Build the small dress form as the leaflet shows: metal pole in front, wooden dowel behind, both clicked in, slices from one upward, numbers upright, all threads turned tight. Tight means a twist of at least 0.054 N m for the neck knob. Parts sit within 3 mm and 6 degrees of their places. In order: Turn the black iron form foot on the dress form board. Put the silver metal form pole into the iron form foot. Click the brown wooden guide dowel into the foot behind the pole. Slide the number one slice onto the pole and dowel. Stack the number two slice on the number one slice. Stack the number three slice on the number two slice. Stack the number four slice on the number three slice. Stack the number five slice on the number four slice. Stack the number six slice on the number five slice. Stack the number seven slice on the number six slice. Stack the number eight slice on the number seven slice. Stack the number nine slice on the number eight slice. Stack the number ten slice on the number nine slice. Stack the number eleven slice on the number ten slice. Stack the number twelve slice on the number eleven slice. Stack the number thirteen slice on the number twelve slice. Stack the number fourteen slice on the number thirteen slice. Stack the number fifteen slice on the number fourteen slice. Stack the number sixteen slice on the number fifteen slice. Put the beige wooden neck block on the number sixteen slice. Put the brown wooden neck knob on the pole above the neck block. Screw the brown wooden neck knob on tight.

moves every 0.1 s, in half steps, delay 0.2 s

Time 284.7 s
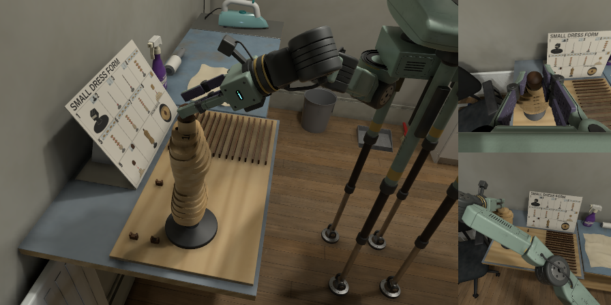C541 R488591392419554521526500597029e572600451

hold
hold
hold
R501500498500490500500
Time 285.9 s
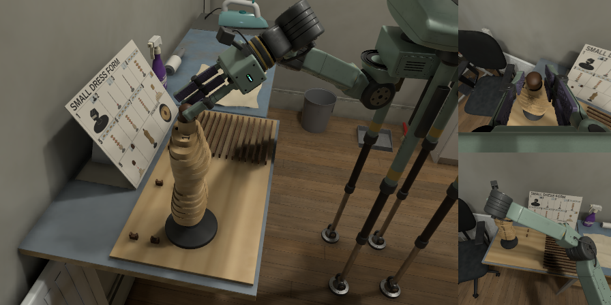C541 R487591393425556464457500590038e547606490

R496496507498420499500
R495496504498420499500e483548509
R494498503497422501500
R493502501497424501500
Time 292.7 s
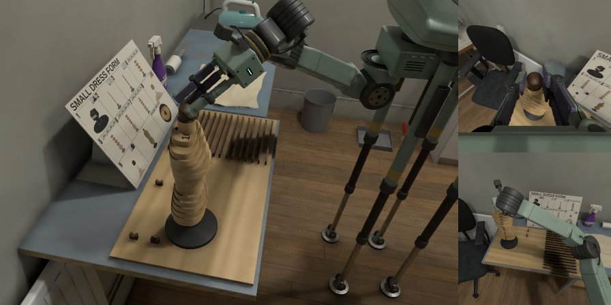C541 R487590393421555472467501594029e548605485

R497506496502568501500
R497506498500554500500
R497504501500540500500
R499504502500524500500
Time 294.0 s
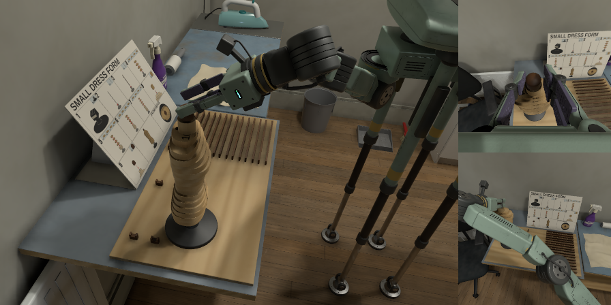C541 R487591393419555521526500597038e570600452

R499502497501478498500
R498500503500466500500
R499500506498450499500
R500502504499434497500
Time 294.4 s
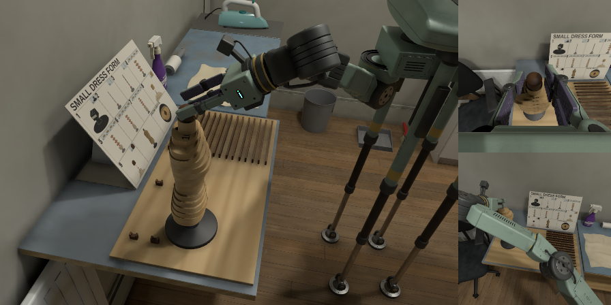C541 R487591392417555513515500599038e562600463

R499502506499424497500
R497500505498422499500
R497498505498420499500
R497498505498418499500
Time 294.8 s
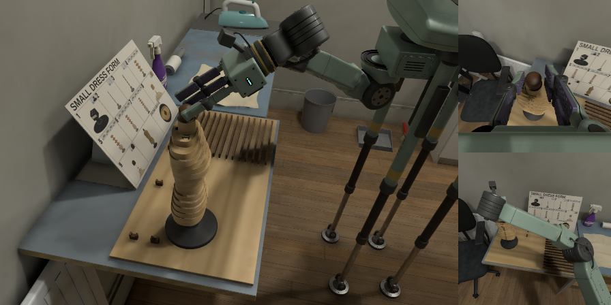C541 R487591393421555472466500594038e547606489

R495496504498418499500
R494498503498420499500
R495498502498422499500
R496500500498426499500
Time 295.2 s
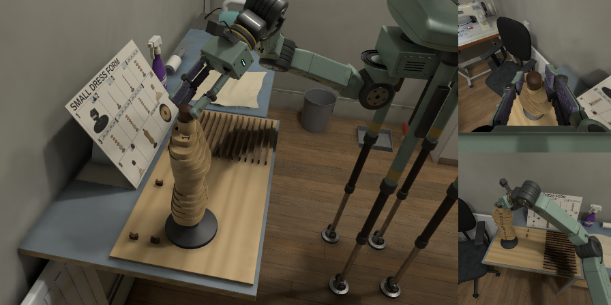C541 R486591394452555432419500558038e542616500

R496500500499436502500
R496500500499452502500
R498498499500462500489
R500500500500476500500
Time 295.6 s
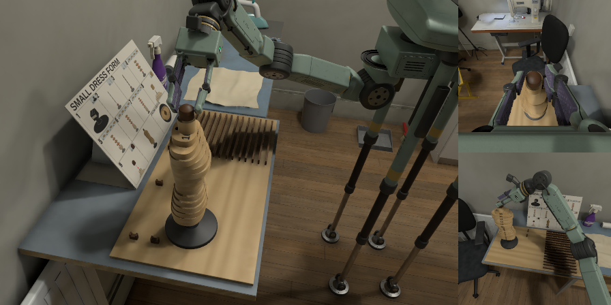C541 R485591395491555417401501511038e544613490

hold
hold
R497500501500504500500
R497500501502514501500
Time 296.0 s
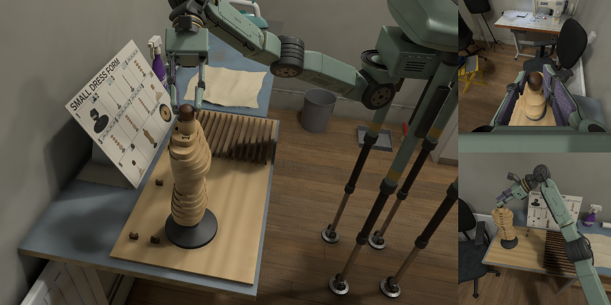C541 R485591394504555416400501496029e548608484

R499500502502528501497
R502500501500546500500e469552565
R502500501499560502500
R503500499499568502500
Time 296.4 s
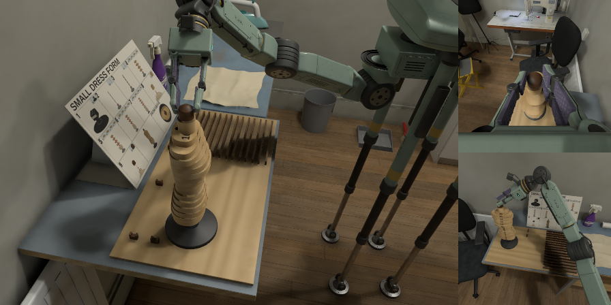C541 R485591394491556417401501512029e543616493

R503502499500568500500
R503502499500568500500
R504502497500570500500e517460482
R502504497500570500500
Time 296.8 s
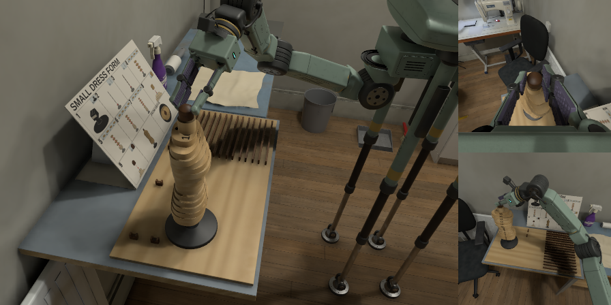C541 R487591394452555432419500558029e542613501

R499504497501568498500e528460433
R499504497501568498500e531474407
R499504497501572498500
R497504496500570500500
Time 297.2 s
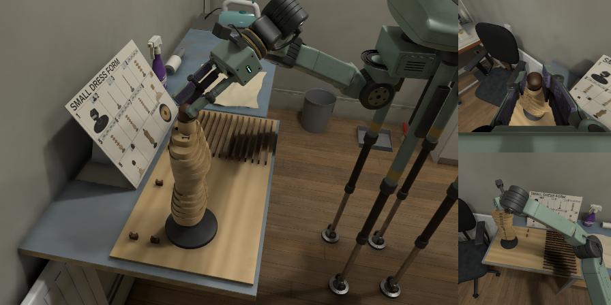C541 R487591393422555471465500594029e548605486

R497504496502568501500
R497506496502558501500
R497504498500544500500
R499504502500526500500
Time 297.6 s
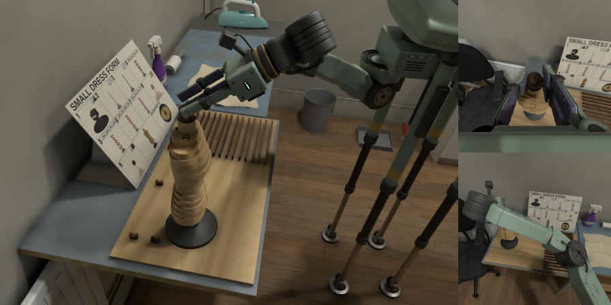C541 R487591392417555507508500600029e563600461

hold
R498504503501502498500
hold
R497504501
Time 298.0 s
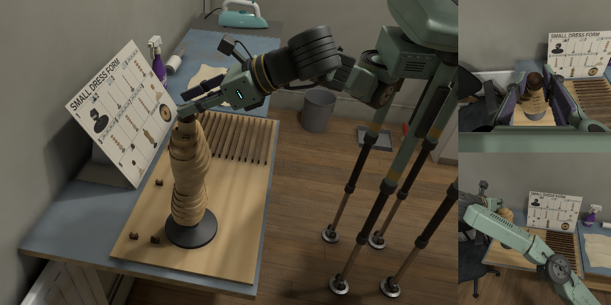C541 R488591392419555520525501597029e571600452

hold
hold
R498504503501500498509
hold
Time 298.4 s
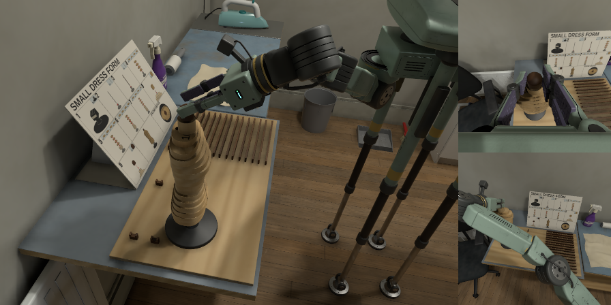C541 R487591392419555521525501597029e571600451

hold
hold
hold
R499500497500488500500
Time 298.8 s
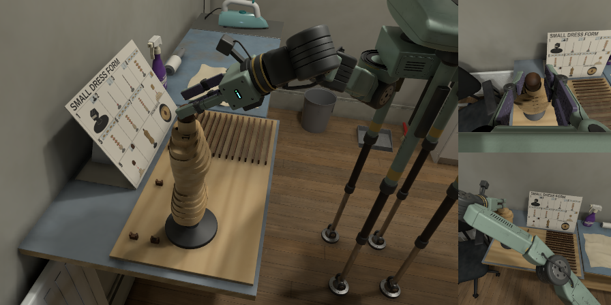C541 R487591393419555521526500597038e571600451

R498500499500472500500
R498502503500462500500
R500502504500444500500
R500500504499430497500
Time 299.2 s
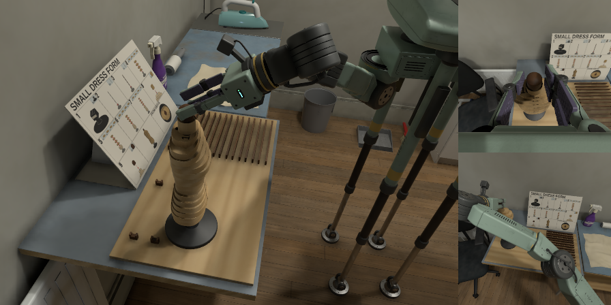C541 R487591392417555510512500599038e560600465

R498500508499424497500
R499498506499420497500
R500498504498420499500
R498496503498420499500
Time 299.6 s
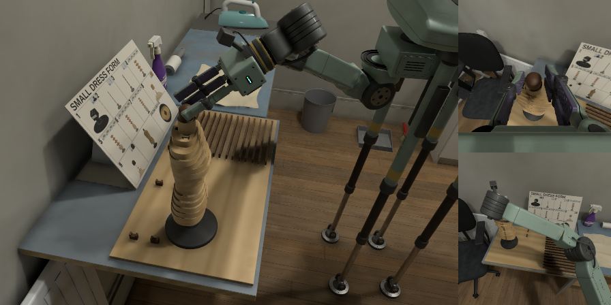C541 R487591393423555468462500592038e547606491

R495498504498418499500
R495498504498420499500
R495498502497424501500
R496498500497428501500
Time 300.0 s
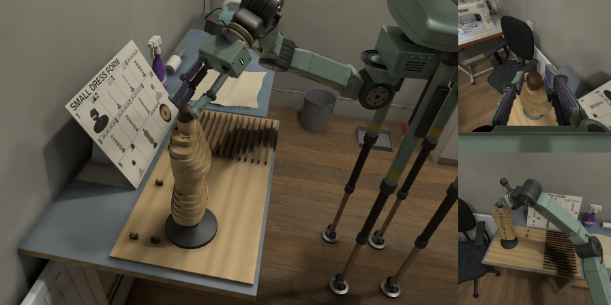C541 R486591394455556430416500555038e542616500

R496500500500440500500
R496498500500454500500
R500498500499466502500
R500500500499484502500
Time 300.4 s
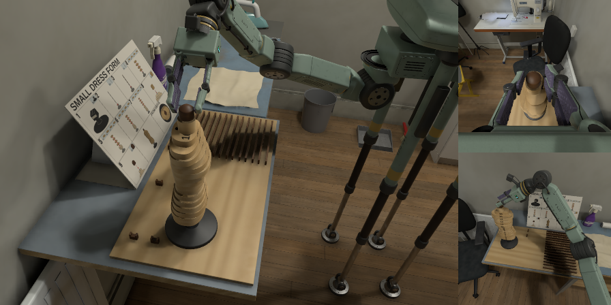C541 R485591395494555417400501508038e545612488

R497502501500496500500
hold
R500500500
hold
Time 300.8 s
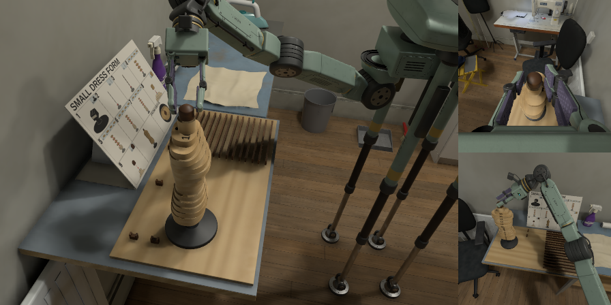C541 R485591395503555416400501496038e548608484

hold
R499500502500500500489
hold
hold
